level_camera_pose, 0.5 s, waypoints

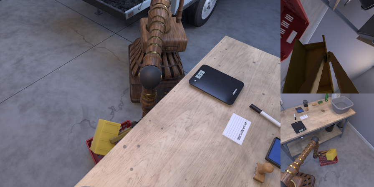R -183 1235 572, -79 -18 -59, 51 -72 -47, 2. Camera 1587, 1 78 63, 100 -1 0
R454809393421482441551428453002

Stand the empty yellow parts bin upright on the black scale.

R455761399410489458523405477000
